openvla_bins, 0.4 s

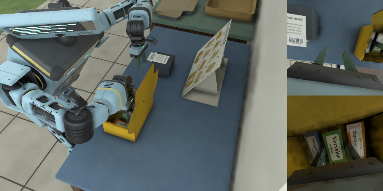R -60 95 1214, 15 72 68, -37 68 -64, 63. L -11 -166 1300, 13 72 68, -43 66 -62, 49. Base. Camera 1755, -1 -68 -73

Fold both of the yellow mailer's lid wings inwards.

118 91 79 128 128 128 146 128 128 128 128 128 128 114 128 128 128
